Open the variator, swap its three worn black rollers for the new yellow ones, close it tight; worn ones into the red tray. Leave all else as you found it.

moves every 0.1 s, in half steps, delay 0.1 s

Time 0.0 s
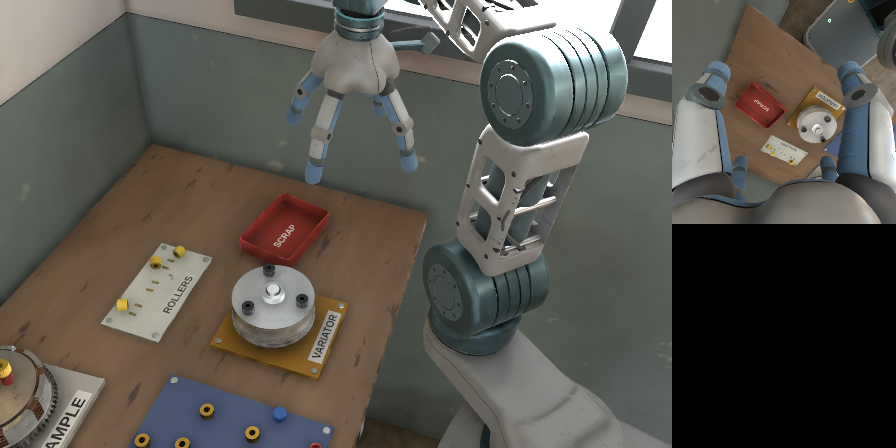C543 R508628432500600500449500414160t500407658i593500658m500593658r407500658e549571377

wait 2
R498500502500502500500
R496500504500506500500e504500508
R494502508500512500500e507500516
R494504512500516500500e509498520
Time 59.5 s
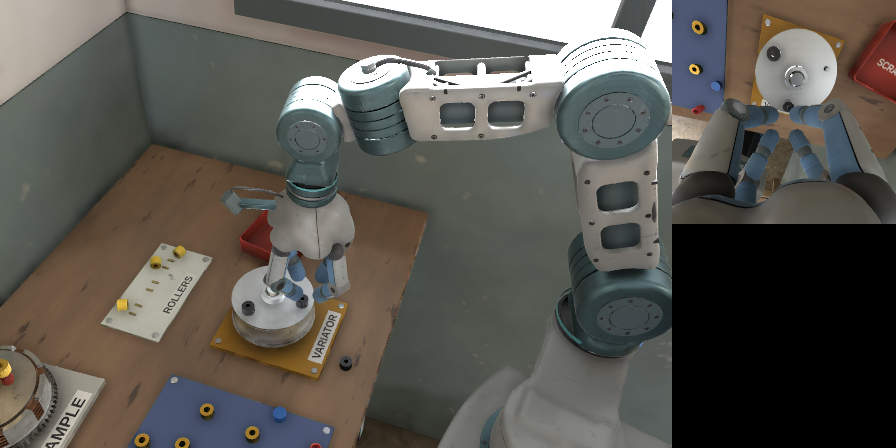C543 R496661394501600500580500561026t500477657i523500657m500523657r477500657e564577383

R496518502502542502500
hold
R500500500500502500500
hold
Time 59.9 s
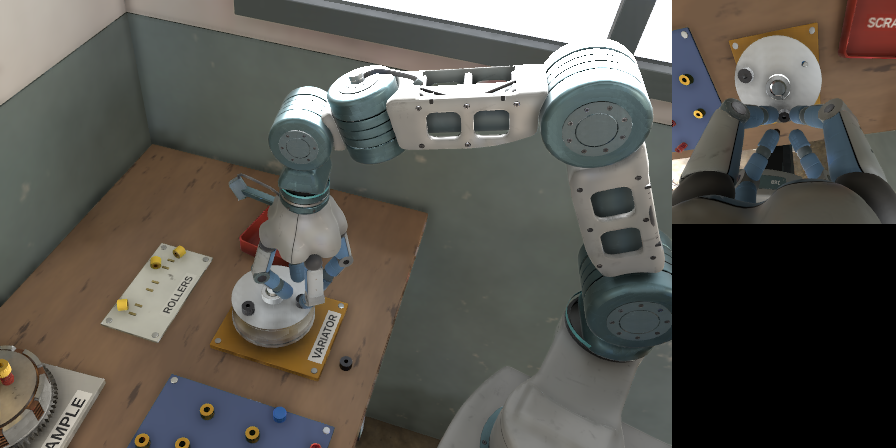C543 R494664395500600500595500531026t500477657i523500657m500523657r477500657e563579383

hold
hold
R500502500i498500499m500498499r502500499
R500504500t500502499i496500498m500496498r504500498
R500504500t500500501i499500500m500499500r501500500
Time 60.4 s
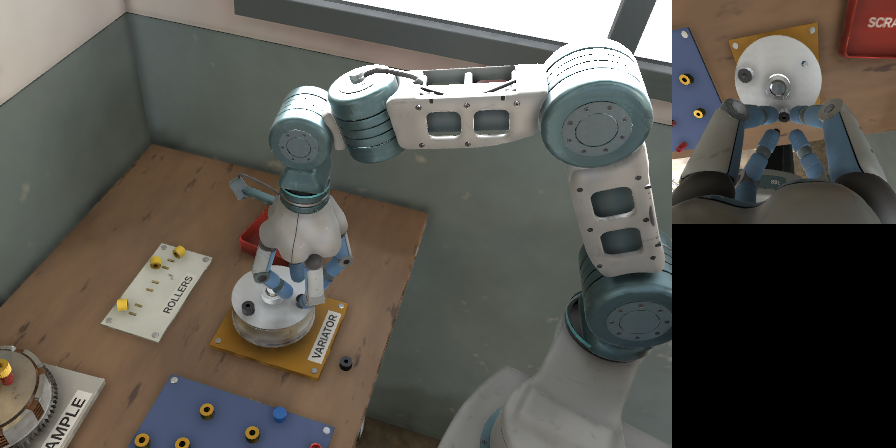C543 R494664395500600500595500531026t500477657i522500657m500522657r478500657e562579383

R500504500t500502499i497500499m500497499r503500499
R500504500
R500504500t500502500i499500501m500499501r501500501
R500504500t500501500i499500500m500499500r501500500
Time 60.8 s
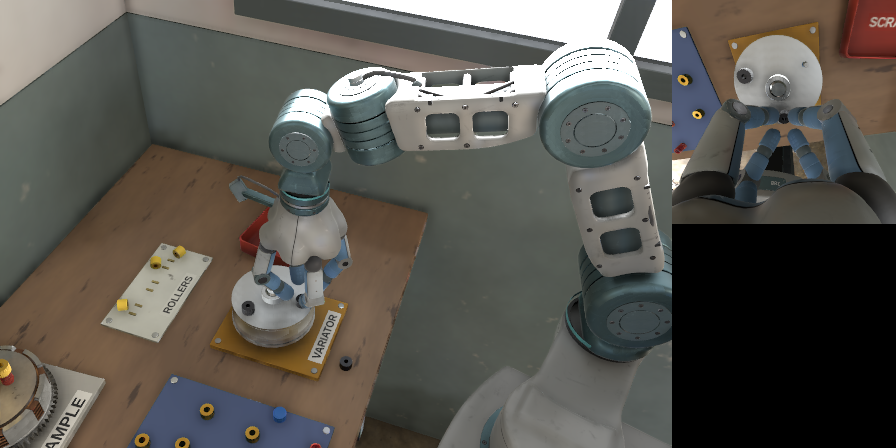C543 R494665395500600500595500531021t500479656i520500656m500520656r480500656e562579383

R500504500m500499500
R500504500t500501501i500500501m500500501r500500501
R500504500t500501500i498500499m500497499r502500499
R500506500i497500499r503500499
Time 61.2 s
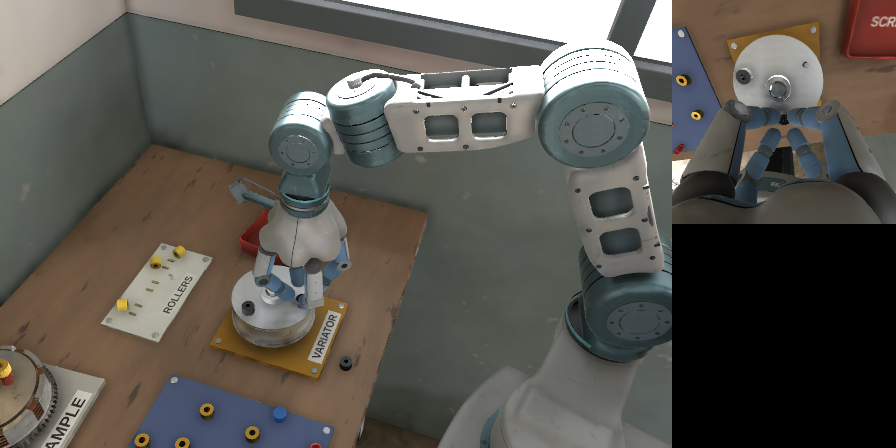C543 R494666395500600500595500531020t500480657i519500657m500519657r481500657e562580383

Rt500500501i500500501m500501501r499500501
R500504500
R500504500
R500504500
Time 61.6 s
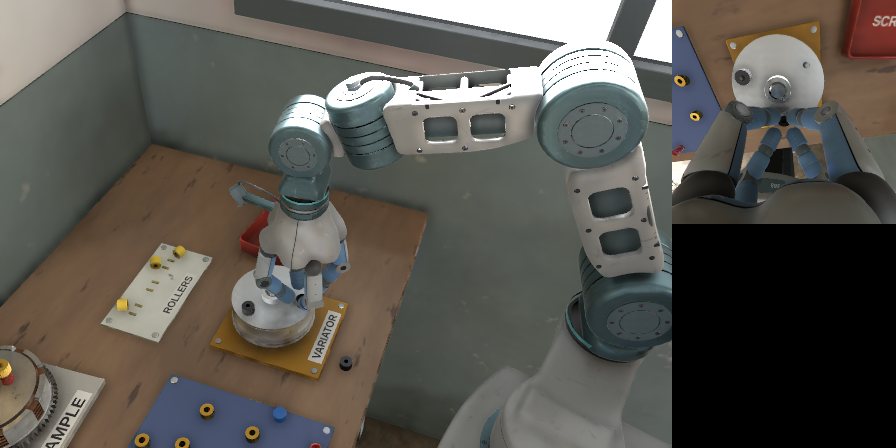C543 R494667395500600500595500531019t500480658i519500657m500519657r481500657e562580383

R500504500t500500499
R500506500
R500508500
R500514500
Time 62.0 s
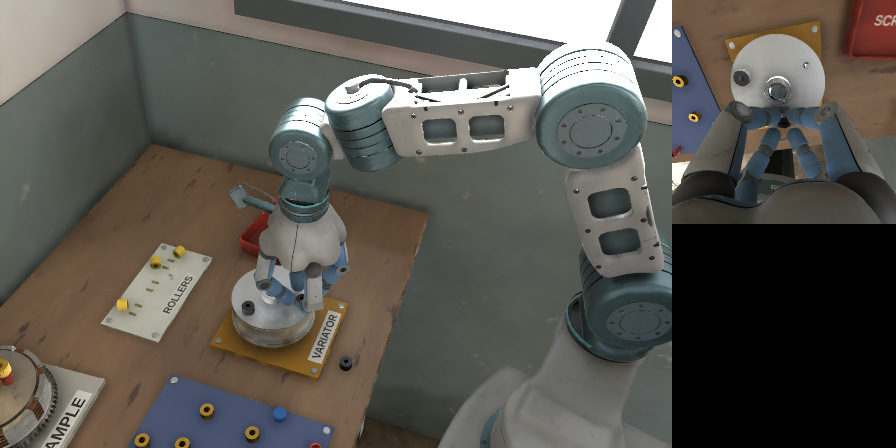C543 R494668395500600500595500531020t500481657i519500658m500519658r481500658e561580383

R500516500
R500512500
hold
Ri501500500
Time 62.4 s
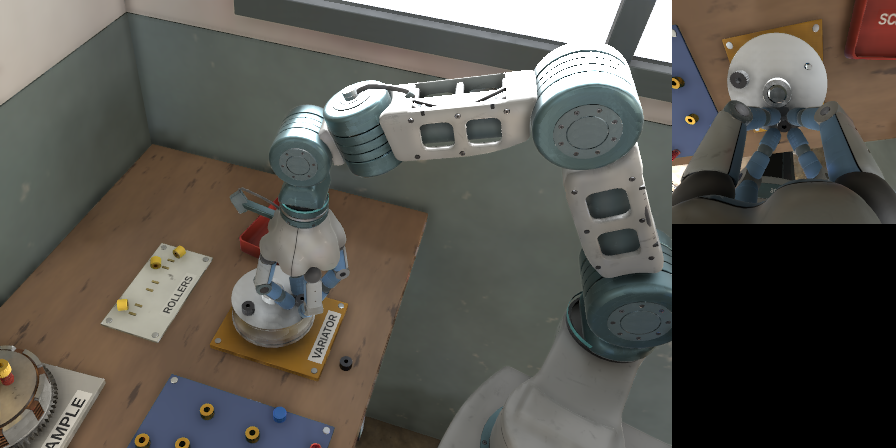C543 R494670395500600500595500531020t500481657i519500658m500520658r481500658e561580383

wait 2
Rt500504500i495500500m500495499r505500500
R500506500500498500500i496500500
R500506500500496500500t500504500i496500500m500499499
R500506500500494500500t500503498i494500497m500491496r506500497
R500508500500488500500t500511493i481500489m500478488r519500489
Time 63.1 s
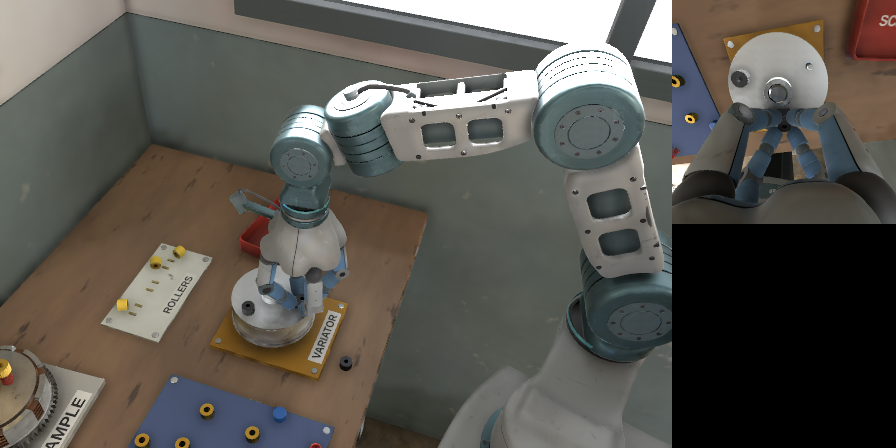C543 R494670395500600500595500532017t500483658i517500658m500519658r483500658e561580383

R500508500500480500500t500518488i470500480m500467479r529500480
R500506500500468500500t500520488i468500478m500466477r530500479
R498506502500452500500t500520488i468500477m500465476r529500479
R500504500500424500500m500470480r530500479
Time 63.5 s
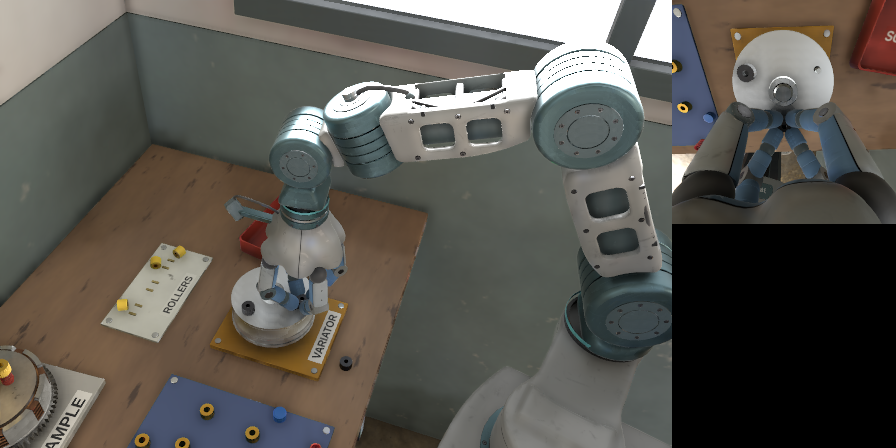C543 R494670395500600500585500552011t500485656i516500656m500515656r486500656e561580383

R500504500500400500500i469500478
R500504500498388500500
R500504500498384500500e498502502
R498504500500384500500
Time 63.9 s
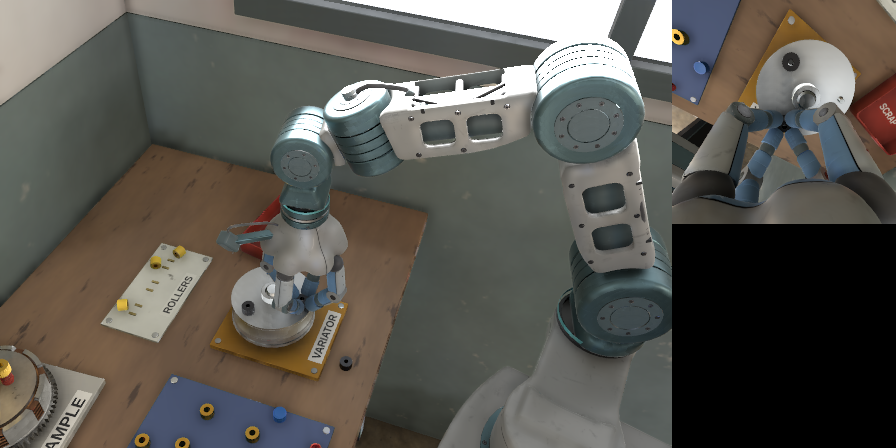C543 R494670395500600500537500593011t500485656i516500656m500515656r485500656e561579384

R498504500500384500500
R498504500500384498500
R500504500500384500500
R500504498500386500500
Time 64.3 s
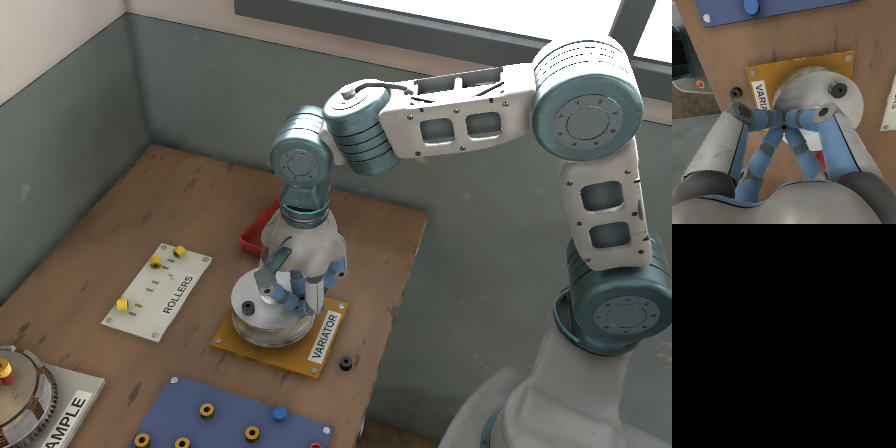C543 R494670395500600500457500590011t500485656i516500656m500515656r485500656e560578384

R500504498500386500500
R500504498500384498500e498502500
R500504498500384498500
R500504498500384500500
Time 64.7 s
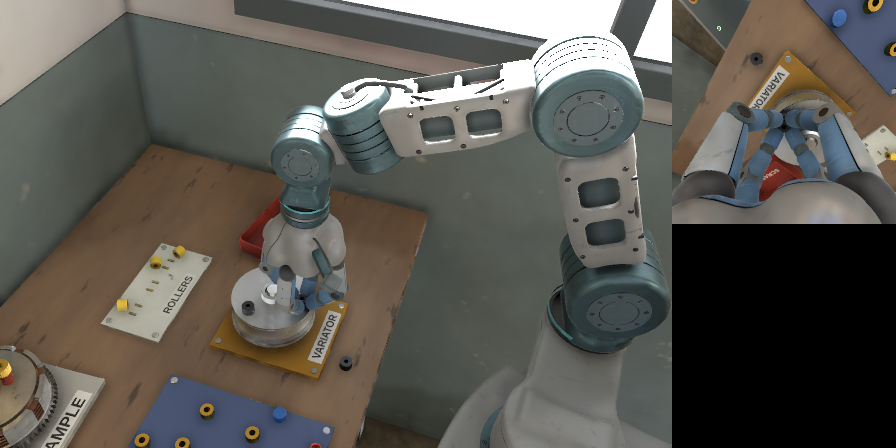C543 R494670395500600500405500531011t500485655i516500656m500515656r485500656e560578385

R500504498500384500500
R500504498500386500500i468499478m501471481r530499479
R500504498500386498500i468499478r530499479
R500504498500384498500i469499478m501471481r530499478e498504498
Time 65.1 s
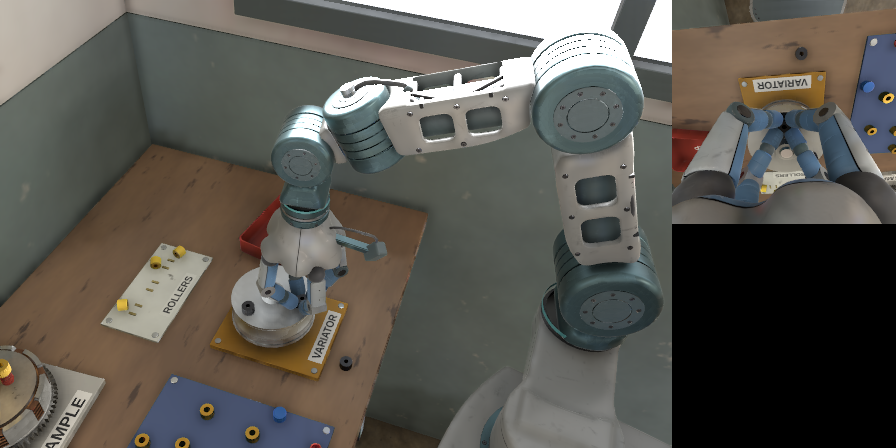C543 R494670395500600500418499443011t500485655i516500656m500515656r485500656e560577385

R500504498502384500500i468499478m501471481r530499478
R502504498500384500500i468499478m501471481r530499478
R500504498500384498500i468499478m501471481r530499478
R500504500500386498500i468499478m501471481r530498479
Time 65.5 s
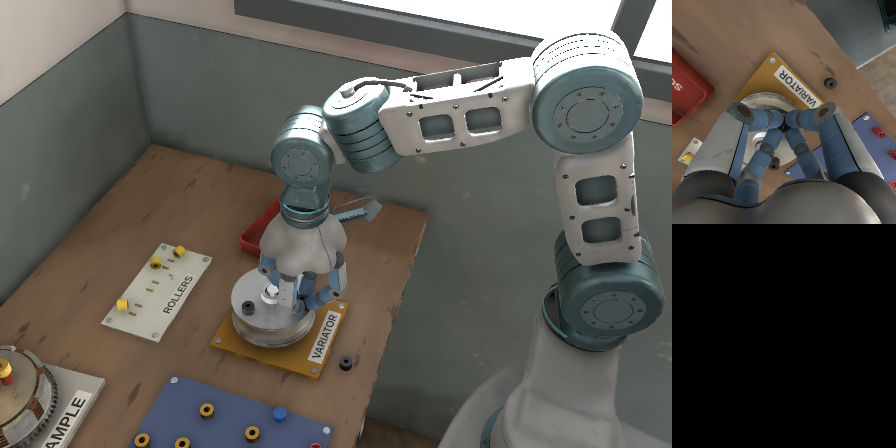C543 R494670395500600500476500403011t500485655i516500656m500515656r485500656e560577385

R502504500500386500500i468498478m501471481r530498479
R502504500500386500500t500519489i468498478m501471481r530498479
R502504500500384500500i468498478m501471481r530498479
R500504500500384500500i468498477m501471481r530498478
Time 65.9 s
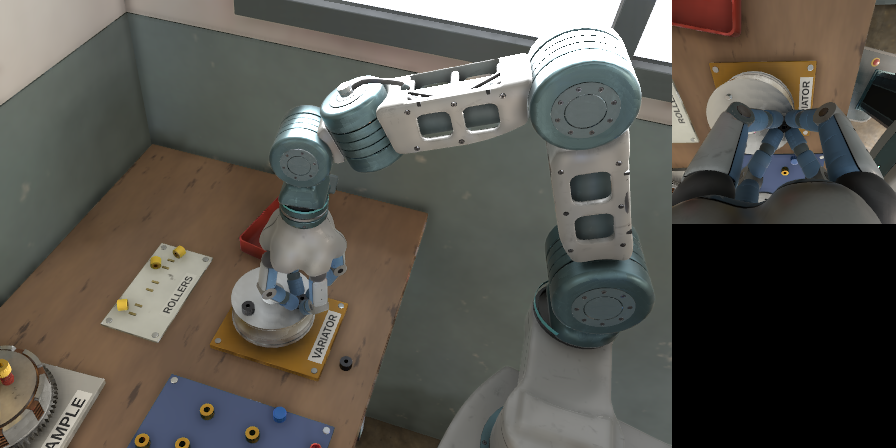C543 R494670395500600500562500422011t500485656i516500656m500515656r485500656e559576386

R500504500500392500500i468498477m501471481r530498478e502504498
R500504500500432500500i468498477m501471481r530498478
R500504500500472500500i468498478m501471481r530498479
Ri468498477m501471481r530498478
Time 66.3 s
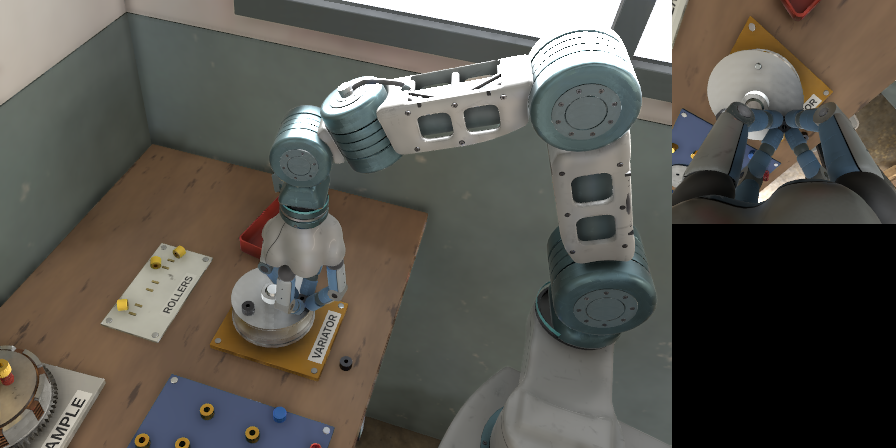C543 R494670395500600500592500461011t500485655i516500656m500515656r485500656e559576386

Ri468498477m501471481r530498478
Ri468498477m501471481r530498478
Rt500510495i483499490m501485492r516499491
R500504500500502500500t500499500i500500501m500499500r500500501
R500502500500504500500t500498500i502500500m500502500r498500500
R500500500500504500500t500498500
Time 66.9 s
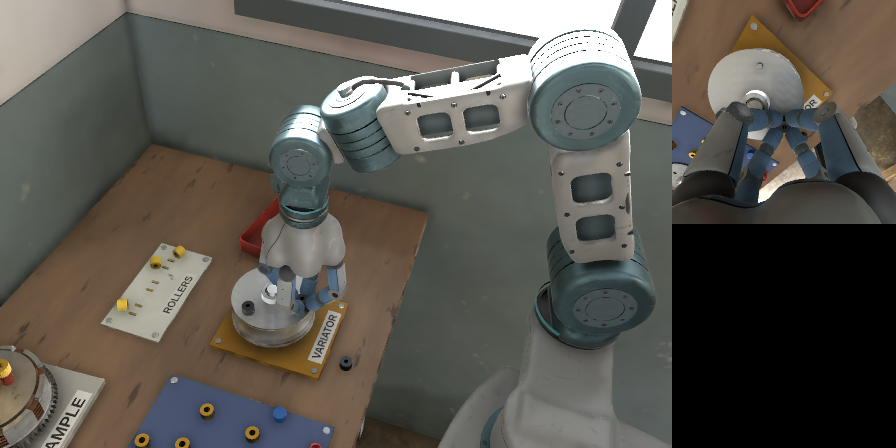C543 R494670395500600500592500461015t500483656i517500657m500517657r484500657e559576386

R500500500500526500500
R500496500500566500500
R500496500500596500500
R500494500500606500500
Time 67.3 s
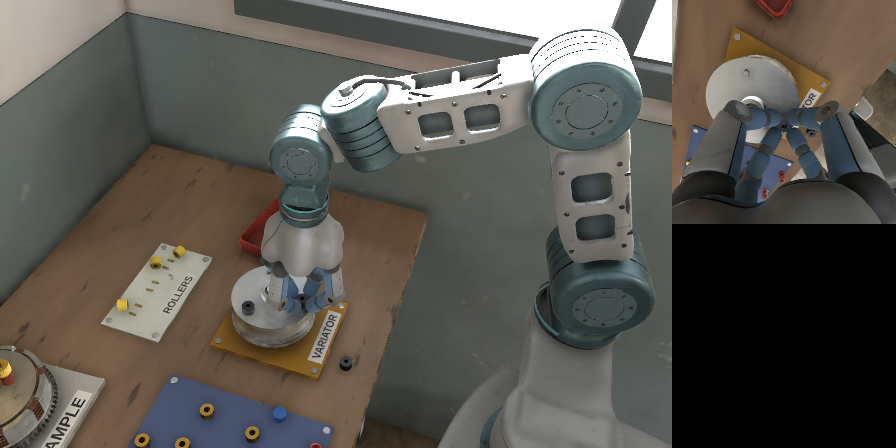C543 R494670395500600500576500435017t500482656i518500657m500518656r483500656e560576386

R500496500500608500500
R500496500500608500500
R500498500500608500500t500501500e502506496
R500498500500608500500
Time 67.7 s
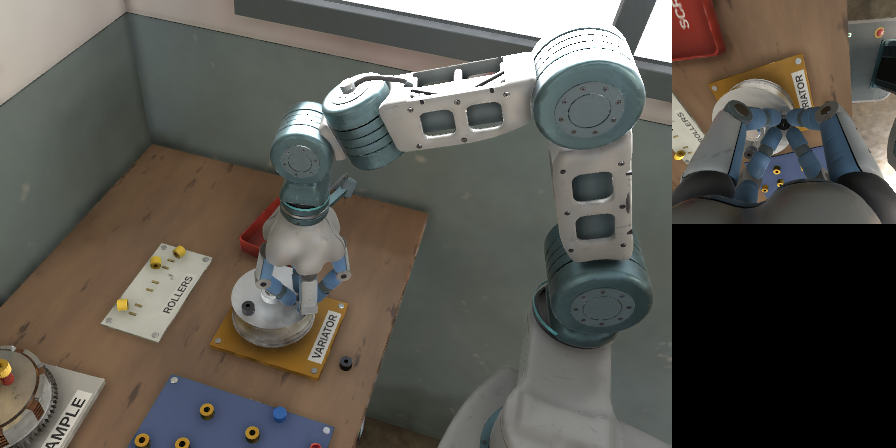C543 R494669395500600500509500400017t500482656i518500656m500518656r483500656e560576386

R502500500500608500500t500499500i502500500m500502500r498500500
R500500500500608500500t500498501m500502501r497500501
R500500500500608500500
R500500500500608500500t500498501i501500501m500502501r498500501
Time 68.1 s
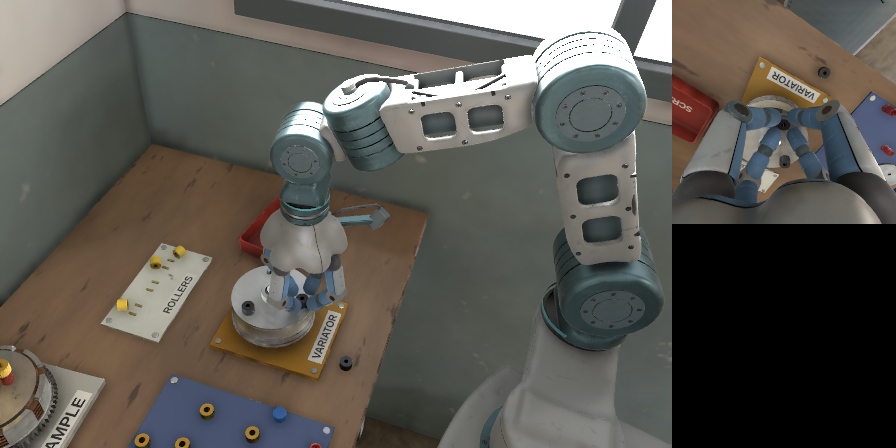C543 R494669395500600500437500423019t500481656i519500656m500519657r481500656e561577385

R498502500498608500500i501500501r498500501
R500500500498608500500t500498501i501500501e500510498
R500500500500608500500m500501500
R502500500500608500500
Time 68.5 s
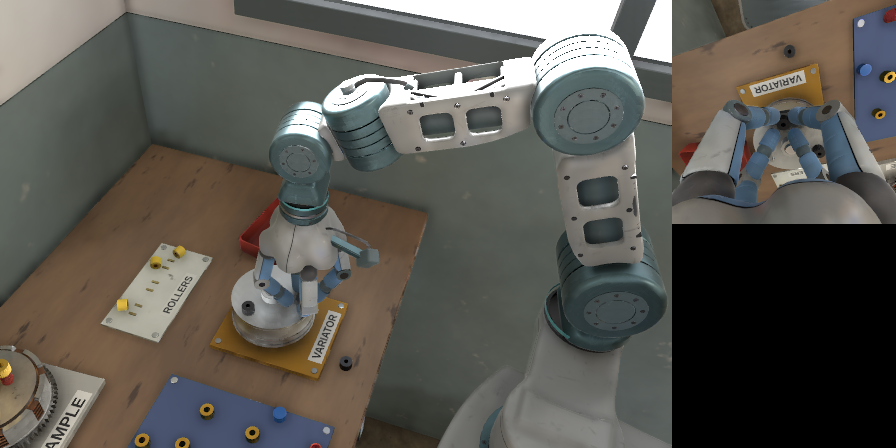C543 R494669395500600500401500489022t500479657i521500657m500520657r479500657e560577385

R498500500500608500500
R500500500500608500500
R500500500500608500500
R500500500500608500500
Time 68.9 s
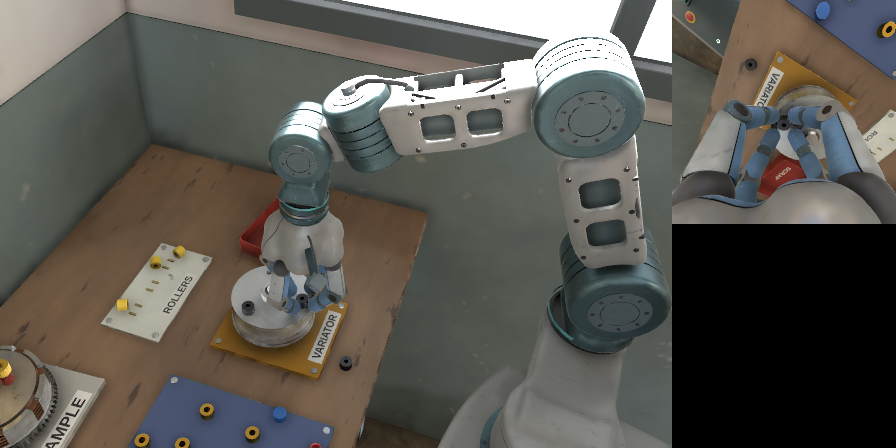C543 R494669395500600500422500562023t500479658i521500657m500521657r479500657e560578385

R500500500500608502500e504506496
R500502500500608502500
R502504500500608500500
R500506500500608500500
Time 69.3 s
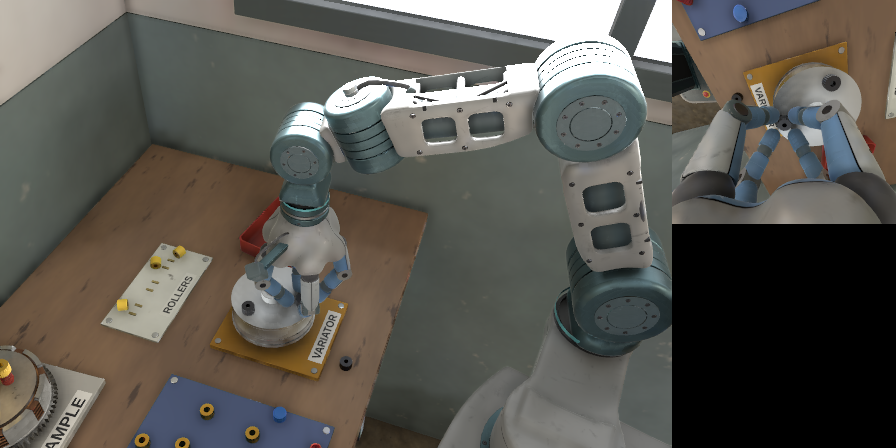C543 R494669395500600500488500599023t500479658i521500657m500521657r479500658e561578384

R500504500500608500500
R500504502500608502500e502508496
R498504502500584500500i503500501
R500502500500544500500
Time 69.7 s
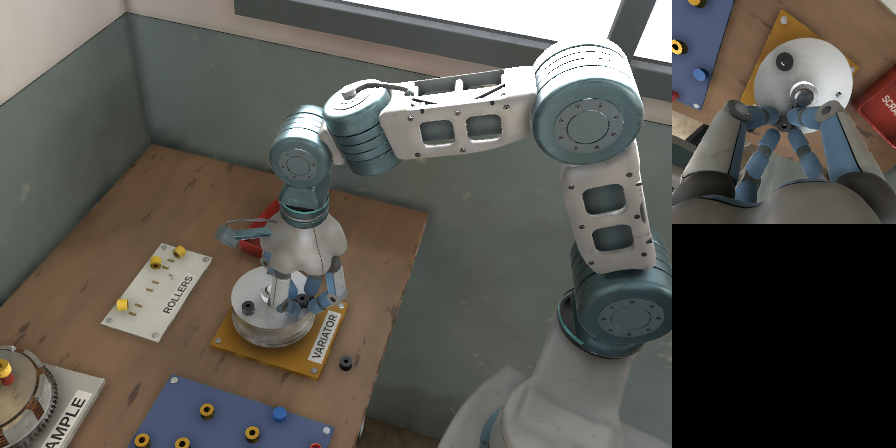C543 R494670395500600500560500580023t500479658i520500657m500521657r479500658e561579384

hold
Ri501500500
hold
Rt500505500i495500500m500496500r505500500
R500502500500498500500
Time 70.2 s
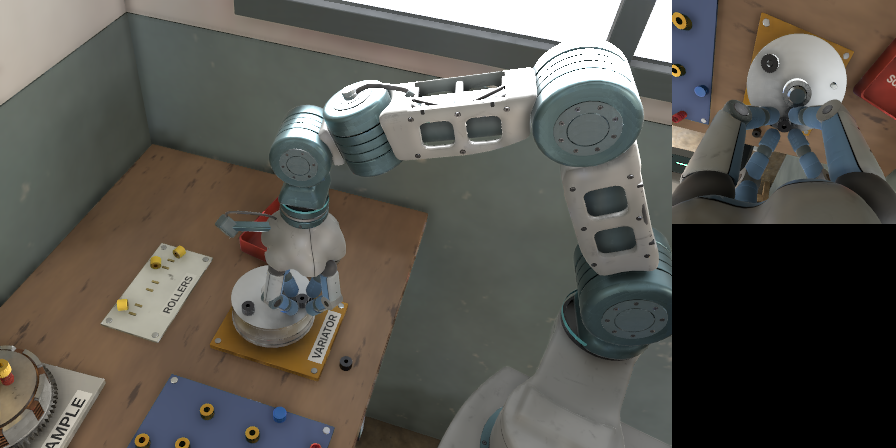C543 R494670395500600500568500573022t500479657i521500657m500521657r479500658e561580384

R500502500500496500500t500505500m500496500r505500500
R500504500500496500500t500501500i499500500m500499500r501500500
R500504500500488500500t500505497i491500495m500492496r509500495
R500504500500454500500t500511494i483500491m500483491r518500490
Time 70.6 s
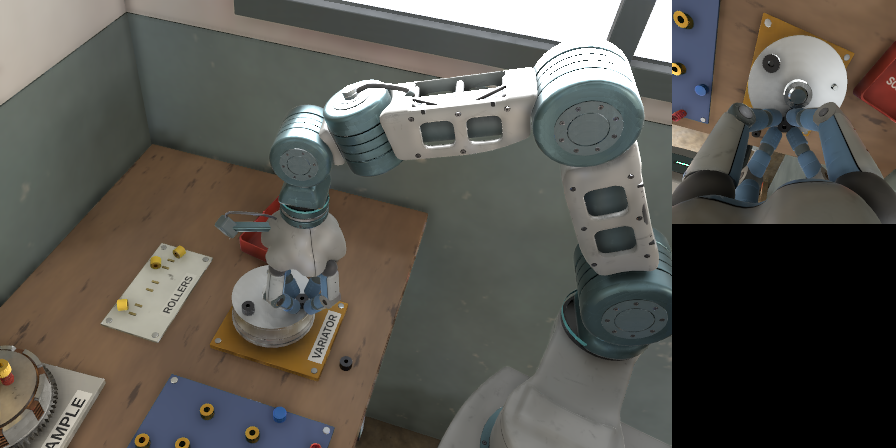C543 R494670395500600500567500575016t500483658i518500658m500518658r483500658e561580384

R500504500500416500500t500514492i478500487m500478487r523500486
R500502500500396500500
R500502500500390500500
R500500500500390498500
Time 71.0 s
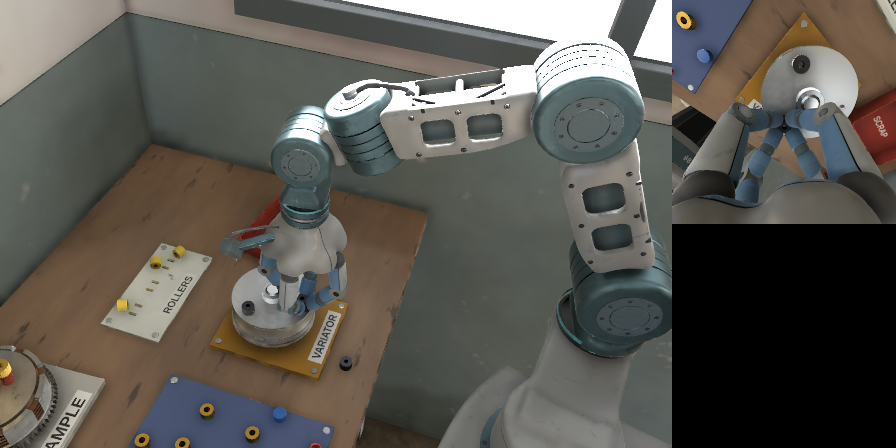C543 R494670395500600500524500597012t500485656i516500656m500516656r485500657e561579384

R500500500500392498500e498502500
R500500500500392500500
R498500502500390502500
R496502504500390502500t500509495
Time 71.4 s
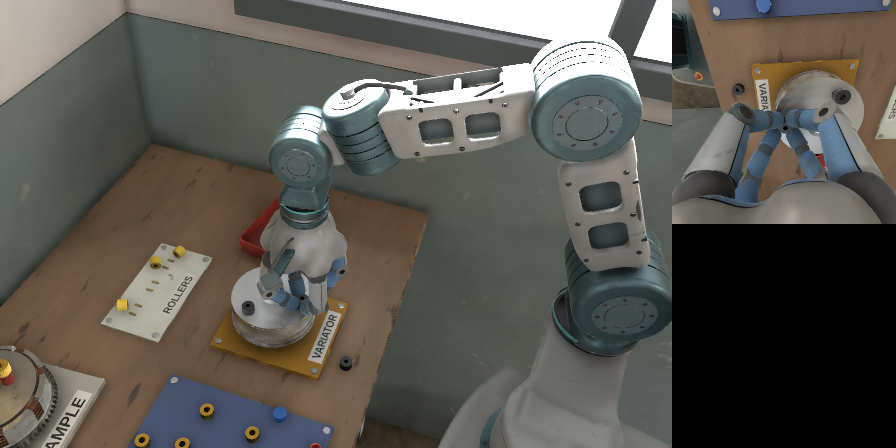C543 R495670394501600500449501586012t500487655i516500657m500518657r481500658e560579384

R492502506500390502500t500508496
R490504504500388504500t500507496r529500484
R484504503500386506500
R486508502500386502500r520500488
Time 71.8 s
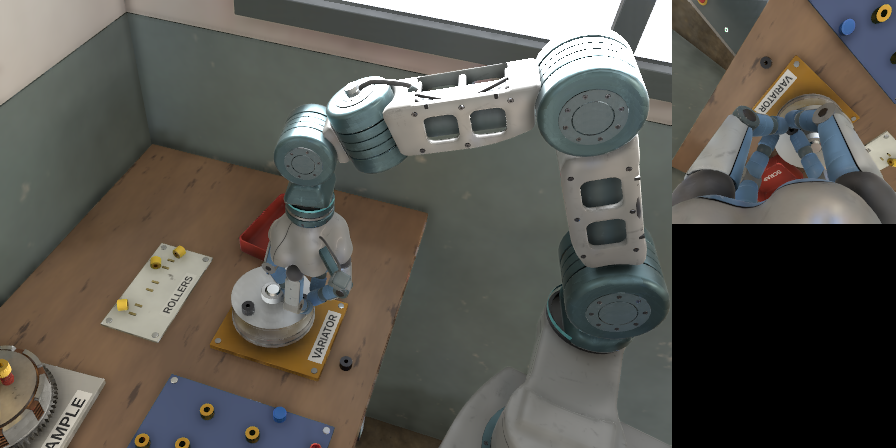C543 R496669395500600500402500518007t500495651i514500655m500521658r487500655e561577385

R490508500500386500500t500501500i484500491m500477488r515500491e494506498
R494512498500388500500t500499501i491500496m500487494r507500497
R496514498500390500500i491500495r507500496
R496514498500390500500t500501499i489500494m500491495r509500495
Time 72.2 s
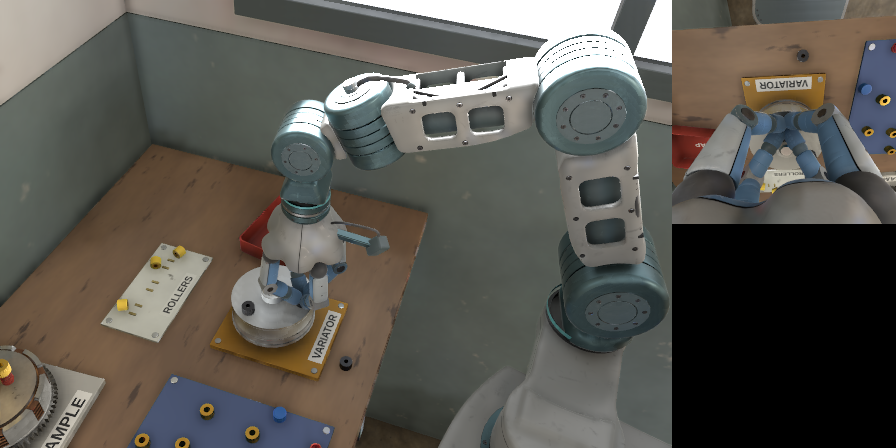C543 R495669395500600500413500450001t500492653i512500655m500512654r490500654e561577385

R498514498500390500500t500502499i488500493m500490494r511500494
R498514498500392500500t500503499i487500493m500489494r512500494
R498512496500392498500t500504498i486500492m500488493r513500493
R498512496502390498500i485500491m500487492r514500492
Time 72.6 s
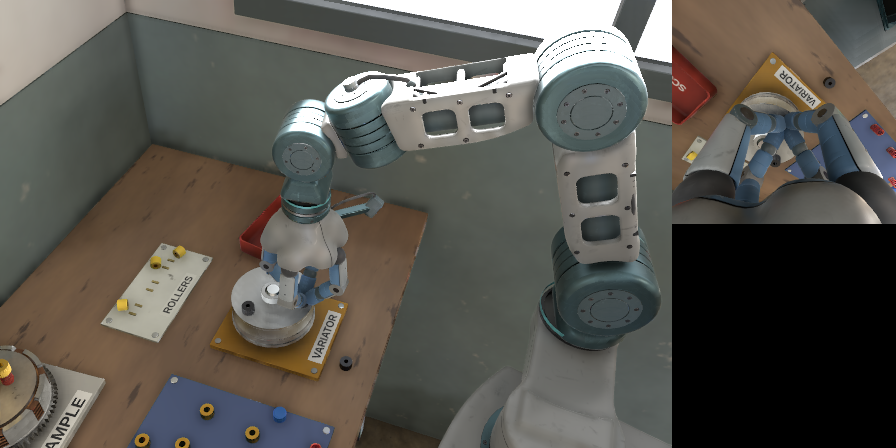C543 R494669395499600500474500403001t500491653i512500655m500511654r489500654e560576385

R500514496500390500500t500505497i484500490m500486491r515500491
R500514496500390500500t500506497m500485491r516500491e498506498
R500512496500392498500
R500512496500392498500
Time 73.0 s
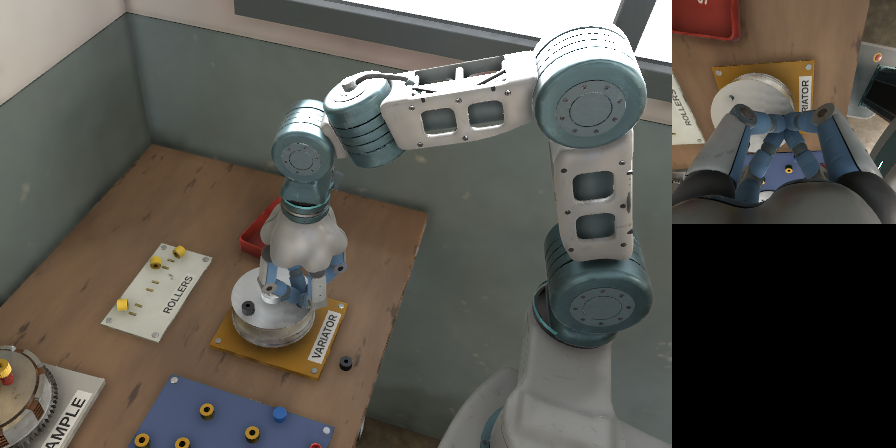C543 R494669395499600500549500413001t500491652i512500654m500511654r489500654e560576386

R502512498500398498500
R502512498500434500500
R502512498500474500500
hold
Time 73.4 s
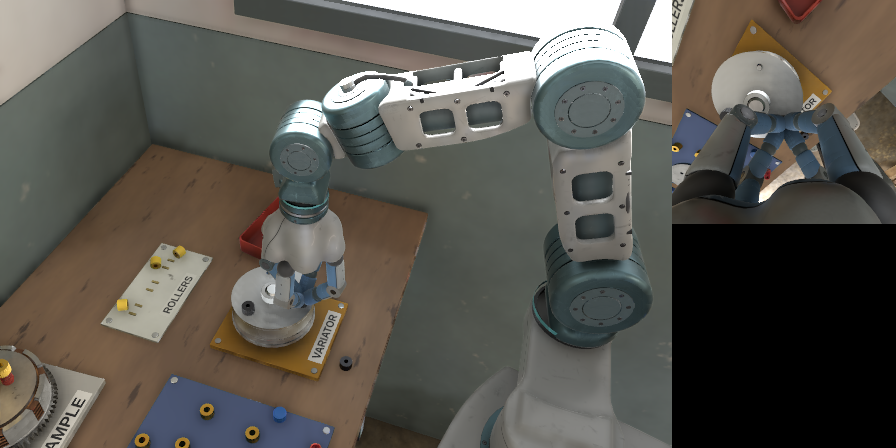C543 R494669395499600500593501463001t500491653i512500654m500511654r489500654e560576386

R502514498500500498500
hold
Rt500504498i486500492m500487493r513500492
Rt500497501i496500497m500497498r504500498
Rt500489504i507500502m500507502r492500502
Rt500486505i511500503m500511504r488500504
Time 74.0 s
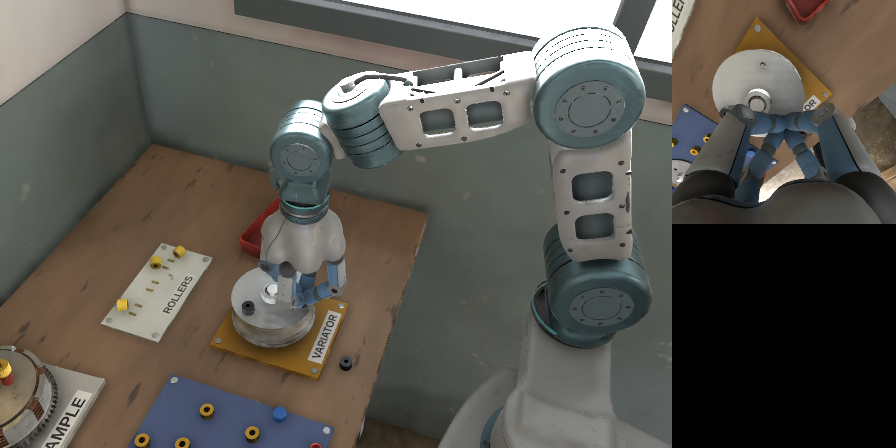C543 R494669395500600500593500464001t500491652i512500654m500511654r489500654e560576386

Rm500513505r487500504
Rt500492502i509500503m500516506r489500503
R500500500t500497501i503500501m500518507r496500501
R498482500t500496502m500510504r501500500
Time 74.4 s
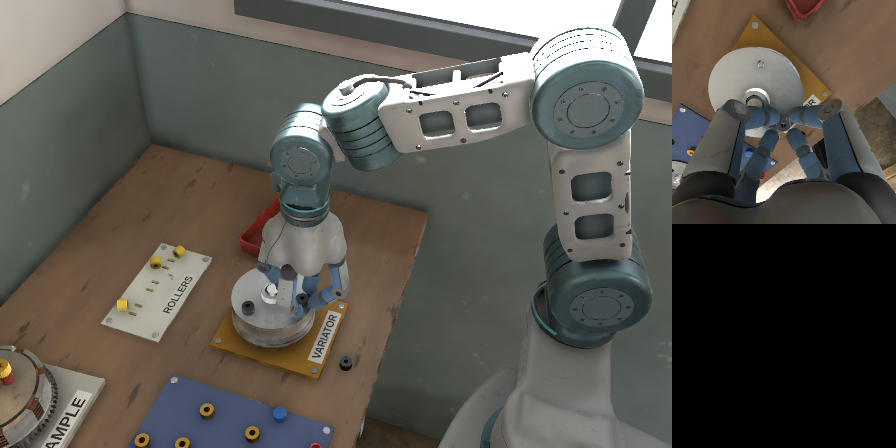C543 R494670395500600500593500464023t500480656i523500657m500522657r476500658e560576386

R498474500500514500500m500500501
R500480500500538500500t500499501m500496499
R500490500500566500500t500501500
R500496500500590500500t500501499
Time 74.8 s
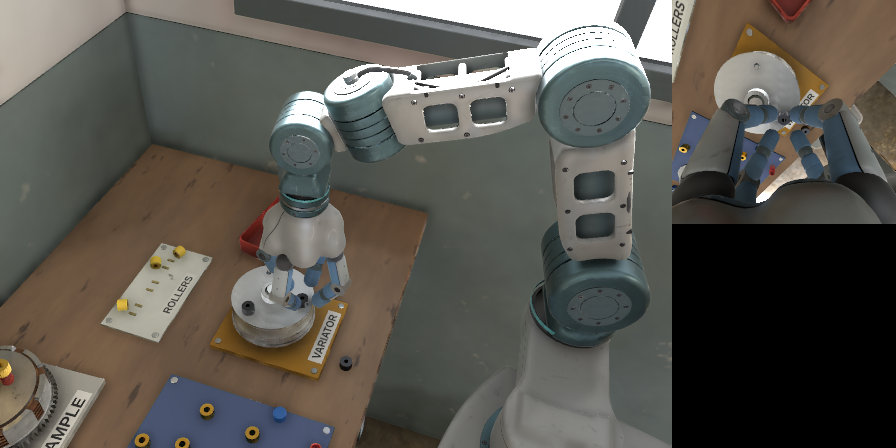C543 R494666395500600500585500448030t500476658i523500657m500525658r477500658e561575386

R500500500500602500500
R500500500500606500500e502508496
R500500500500608500500
R502500500500608500500
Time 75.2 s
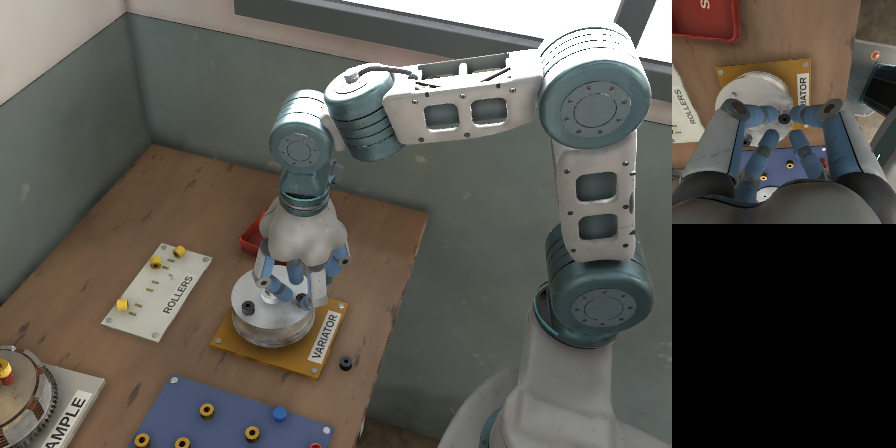C543 R494665395500600500529500404027t500477657i523500657m500523658r478500657e561576385

R498500500500608500500
R500500500500608500500
R500500500500608500500
R500500500500606500500
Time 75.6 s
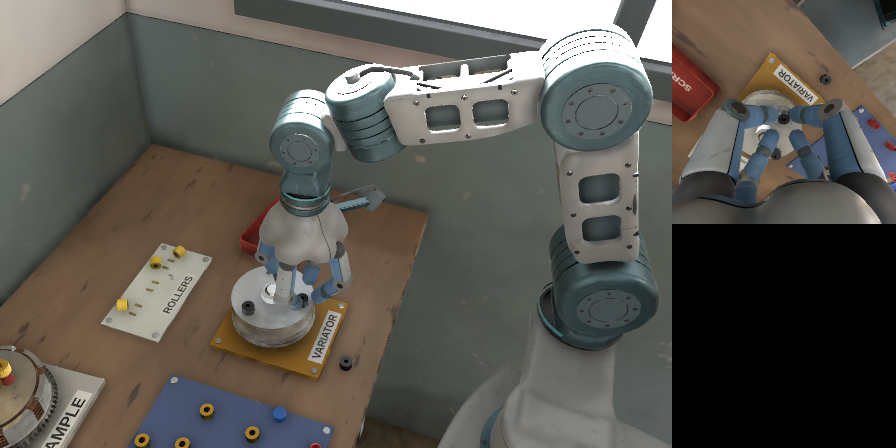C543 R494665395500600500454500411027t500477657i523500657m500523658r478500657e562576385

R500500500500606500500
R500500500500608500500
R500500500498608500500e502508498
R500500500498606500500
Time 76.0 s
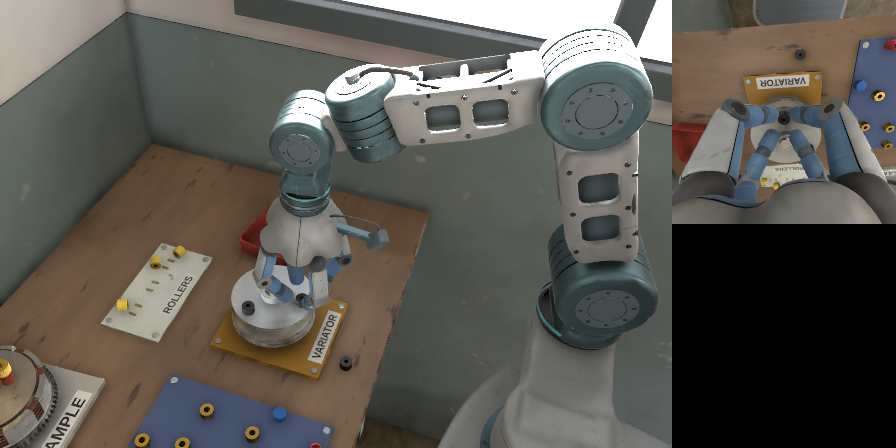C543 R494665395500600500405500469027t500477657i523500657m500523658r478500657e561576385

R502500500500606500500
R498500500500608500500
R498500500500608500500
R500498500500608500500
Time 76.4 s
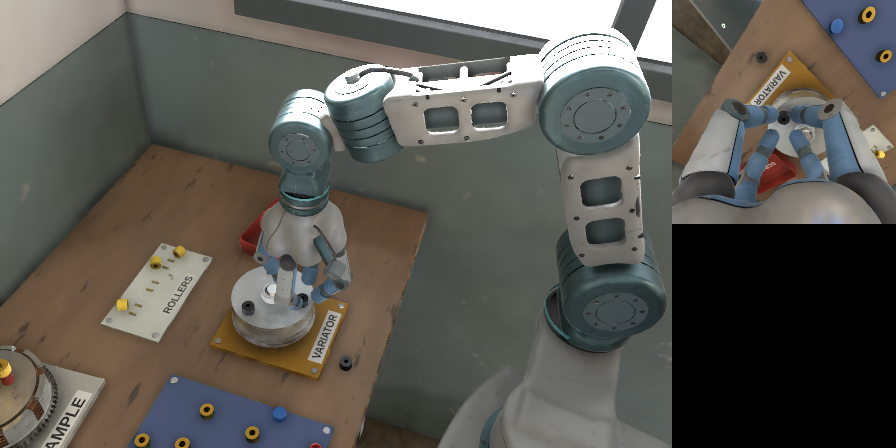C543 R494665395500600500410500544027t500477657i523500657m500523658r478500657e562577385

R500500500500606500500
R500500500500606500500e504506496
R502500500500608500500
R502498500500608502500
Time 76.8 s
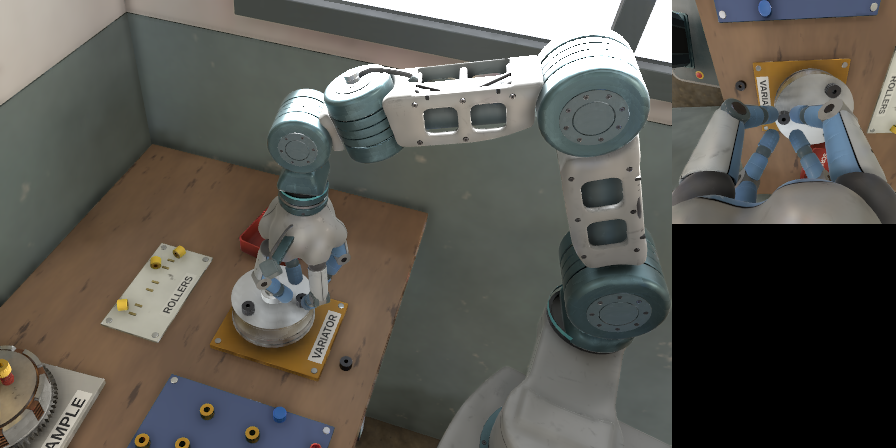C543 R494665395501600500466500594027t500477657i523500657m500523658r478500657e562577384

R498500502500608502500
R500500500500606500500
R500500500500606500500e500506496
R500500500500608500500
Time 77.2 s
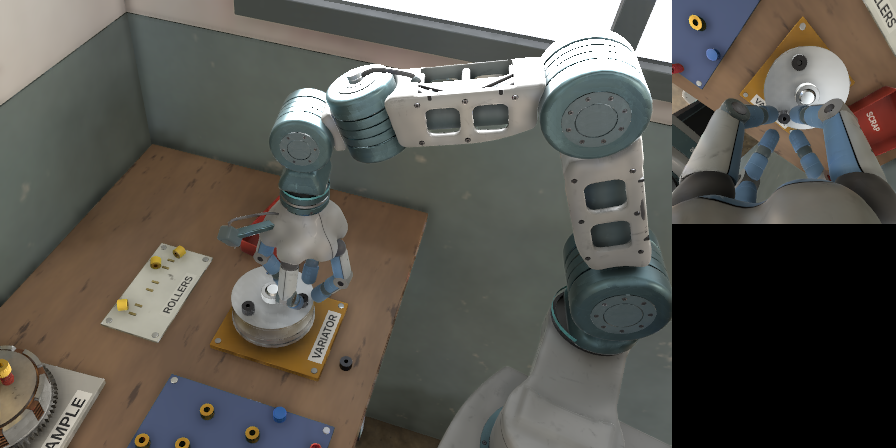C543 R494665395500600500541500591027t500477657i523500657m500523658r478500657e562578384

R500500500500608500500
R500500500500606500500
R500500500500584500500
R500498500500544500500
